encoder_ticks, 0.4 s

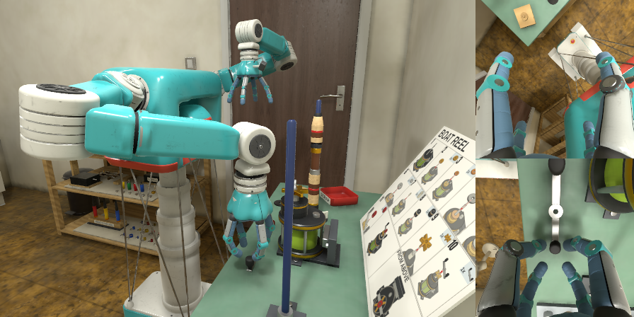R joints 54 78 -59 111 -96 80 -92, 416 -379 52, -1 -1 -100, 73 -69 -1, 34, tips 0 -24 123, 24 0 123, 0 24 123, -23 0 123. L joints 105 44 -55 123 -61 99 17, 275 84 307, 0 0 -100, 0 -100 0, 126, tips 0 73 123, 73 0 123, 0 -73 123, -73 0 123. Torso joints 365. Base. Camera 560 -841 372, -33 91 -27, 94 33 -2
2660,2938,1372,3311,954,2961,1000,34,0,-24,123,24,0,123,0,24,123,-23,0,123,3248,2548,1418,3453,1350,3172,2245,126,0,73,123,73,0,123,0,-73,123,-73,0,123,365,0,0,2048

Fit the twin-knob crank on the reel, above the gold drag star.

2640,2921,1359,3297,928,2939,1011,33,0,-21,123,22,0,123,0,21,123,-22,0,123,3248,2548,1418,3453,1350,3172,2245,126,0,73,123,73,0,123,0,-73,123,-73,0,123,365,0,0,2048
